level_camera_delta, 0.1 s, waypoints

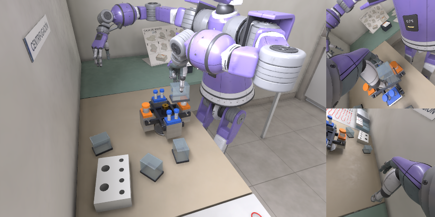R -316 404 1045, 0 100 0, -27 0 -96, 81, tips 15 -1 125, 24 95 126, 6 95 125, -10 40 66. L 66 397 750, 3 100 -6, 20 -7 -98, 43, tips 15 -15 124, 24 -73 125, 7 -73 125, -10 -42 56. Base. Camera 657, 0 56 83, 100 0 0

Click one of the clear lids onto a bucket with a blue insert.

R500500500500500500500t500500500i500500500m500500500r500500499 L466499546499495500486t502472494i499513497m499515495r500501500 B499500500
